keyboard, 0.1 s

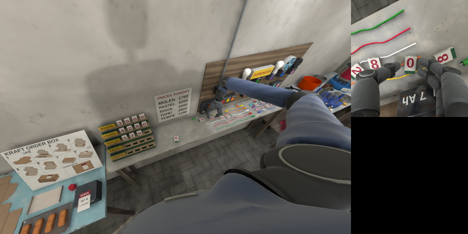R 351 841 740, 0 100 0, -100 0 7, 42, tips 0 -33 176, 15 32 178, -15 31 178. Base. Head -21 49. Camera 885, 0 76 66, 100 0 0

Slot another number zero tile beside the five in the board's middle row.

> a1 f5 x1
